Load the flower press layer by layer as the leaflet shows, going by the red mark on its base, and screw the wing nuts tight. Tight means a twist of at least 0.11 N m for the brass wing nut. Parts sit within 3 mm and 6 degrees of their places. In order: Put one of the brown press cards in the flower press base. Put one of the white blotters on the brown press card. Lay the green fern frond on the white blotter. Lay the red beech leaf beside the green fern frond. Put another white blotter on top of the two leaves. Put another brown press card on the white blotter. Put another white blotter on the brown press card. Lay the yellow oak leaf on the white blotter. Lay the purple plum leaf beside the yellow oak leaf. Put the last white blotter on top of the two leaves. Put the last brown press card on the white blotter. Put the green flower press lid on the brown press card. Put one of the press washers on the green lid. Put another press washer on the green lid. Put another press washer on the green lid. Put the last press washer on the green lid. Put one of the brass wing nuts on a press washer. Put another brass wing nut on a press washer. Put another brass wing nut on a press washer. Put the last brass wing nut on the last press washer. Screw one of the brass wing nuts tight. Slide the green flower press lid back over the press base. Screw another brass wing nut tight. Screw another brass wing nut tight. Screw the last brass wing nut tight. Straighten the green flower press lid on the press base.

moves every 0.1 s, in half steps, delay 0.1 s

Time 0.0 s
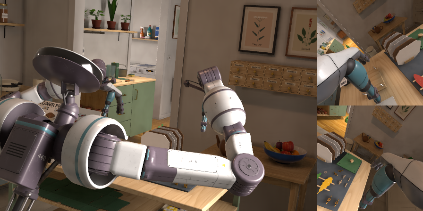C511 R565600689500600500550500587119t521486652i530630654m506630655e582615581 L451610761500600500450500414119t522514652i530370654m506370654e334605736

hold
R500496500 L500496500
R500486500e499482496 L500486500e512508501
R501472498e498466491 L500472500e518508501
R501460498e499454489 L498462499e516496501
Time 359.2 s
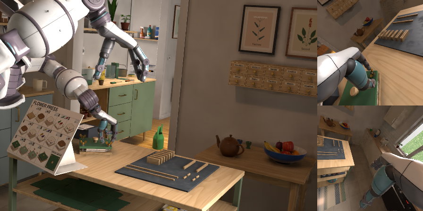C511 R473539575501600500595500533119t521486652i530630654m506630655e379544498 L445651778500600499420500439022t521470653i522411656m508446593e343558835

L502500478i500502499
L497500482i500503499
L494500486i500503499
L493500490i500504499
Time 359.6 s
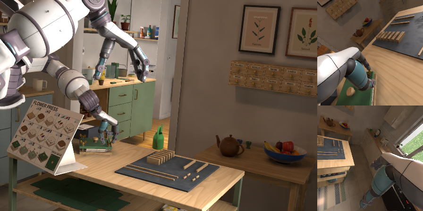C511 R473539575500600500595500533119t521486652i530630654m506630655e379544498 L445651774500600500420500440021t521470653i522411655m508446593e346558835

L492500491
L492502493
L490502493i500503500
L489500495
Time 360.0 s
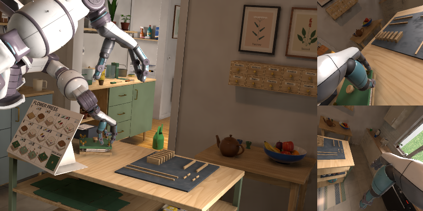C511 R473539575500600500595500533119t521486652i530630654m506630655e378544498 L443651772500600500420500440021t521470653i522413654m508446593e346559835

L488500497
L486500498
L485500500
L484500504
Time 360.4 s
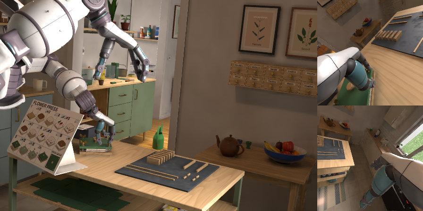C511 R473539575500600500595500533119t521486652i530630654m506630655e378544498 L440651771500600500420500440020t521470653i522414655m508446593e343559835

L483500509
L481500513
L482500518
L487502521e474494503
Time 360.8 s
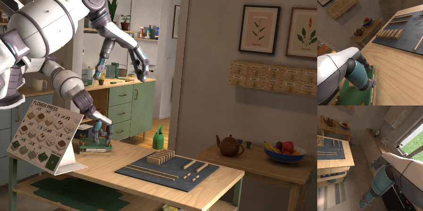C511 R473539575500600500595500533119t521486652i530630654m506630655e378544498 L437651773500600499420499440020t521470653i523415655m508446593e338559836

L493502525e476492503
L500500523i499499500
L502500521i499498500
L506498516i499497500
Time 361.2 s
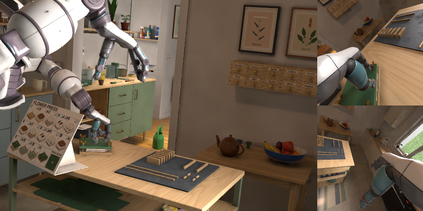C511 R472539575501600500595500533119t521486652i530630654m506630655e379544498 L436651778500600499420499440019t521471653i523417654m508446593e333558836

L505500512
L507500510i499496501
L510500509i499496501
L510500507i499495501
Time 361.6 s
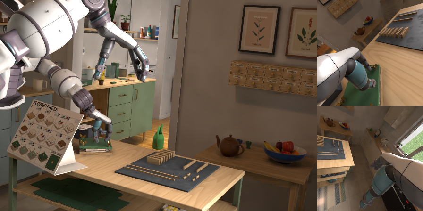C511 R472539575501600500595500533119t521486652i530630654m506630655e379544498 L437651781500600499420499440020t521470653i522415655m508446593e333558836

L509500505
L512500503
L514500502
L515500500
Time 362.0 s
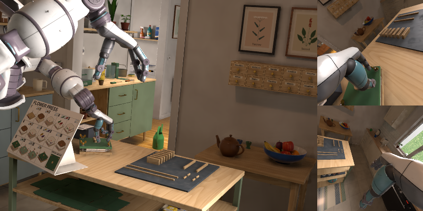C511 R472539575501600500595500533119t521486652i530630654m506630655e379544498 L439651782500600499420499440020t521470653i522413655m508446593e334558836

L515500500
hold
L502502499i499499500
hold
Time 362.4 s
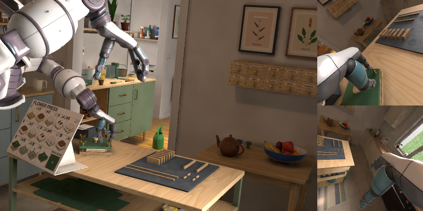C511 R473539575500600500595500533119t521486652i530630654m506630655e379544498 L441651782500600499420499440021t521470653i522413655m508446593e336558836

hold
L508500494
L515500490i500501500
L517500484
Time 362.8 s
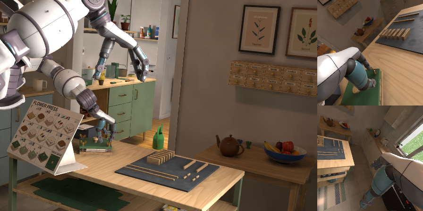C511 R472539575501600500595500533119t521486652i530630654m506630655e379544498 L443651781500600499420500439021t521470653i522413655m508446593e338558836

L514502479
L511502478e528496496
L505500476e524498497
L500498479e518498497
